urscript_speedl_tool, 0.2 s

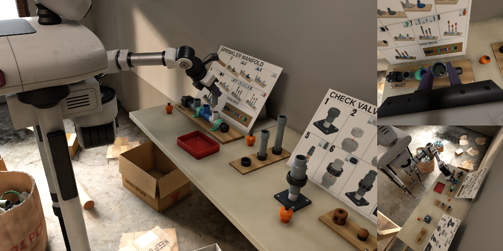R 114 490 1216, 55 74 40, 59 0 -81, 32. Base. Camera 664, 1 47 88, 100 -1 0

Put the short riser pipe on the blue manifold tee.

speedl(in_tool([0.024, -0.208, 0.061, 0.00, 0.00, 0.00]), a=5)
rq_move(254)
set_base([0.000, 0.000, 0.00])
